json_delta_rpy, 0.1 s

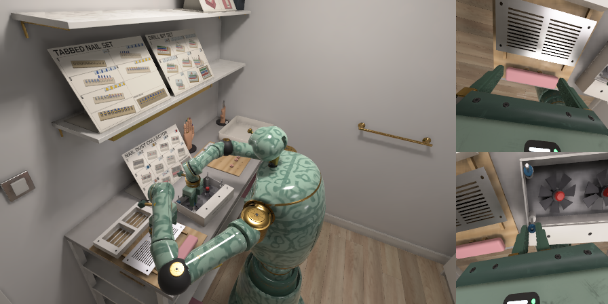R 442 96 113, 0 0 -100, 0 -100 0, 16. L 434 324 154, 0 1 -100, -1 -100 -1, 110. Base. Camera -11 819 971, 32 -78 -55, -91 -42 7

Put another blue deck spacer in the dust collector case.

{"right": {"position": {"x": 0.1, "y": 0.1, "z": -7.6}, "grip": 0.00}}
